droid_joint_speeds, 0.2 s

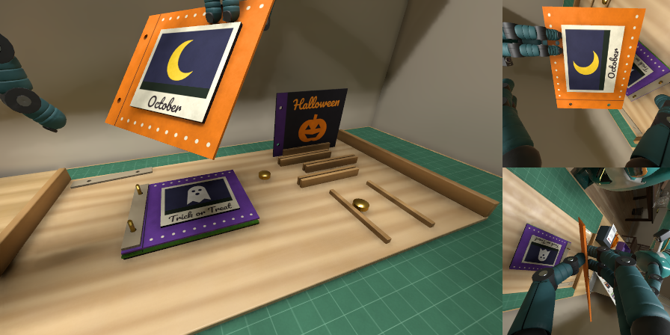R joints 94 58 -69 82 -40 87 100, 443 -88 278, -43 57 -70, -41 57 71, 0, tips 0 -8 144, 12 5 146, -12 5 146. L joints 72 59 -44 131 -115 61 -147, 445 15 268, 45 -64 -62, -35 51 -79, 126, tips 0 101 126, 12 -100 130, -12 -102 128. Torso joints 471. Base. Head -19 30. Camera 193 -29 246, 82 -28 -50, -32 -95 0

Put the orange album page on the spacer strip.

[0.00, 0.00, 0.00, 0.00, 0.00, 0.00, 0.00, 1.00, 0.000, 0.000, 0.000, 0.000, 0.000, 0.000, 0.000, 0.000, 0.000, -0.07, -0.37, -0.25, -0.18, -0.52, 0.02, 0.21, 0.00, 0.000, -0.013, 0.015, 0.000, 0.020, 0.015, 0.000, 0.020, 0.014, 0.000, 0.000, 0.000, 0.00, 0.00, 0.00]
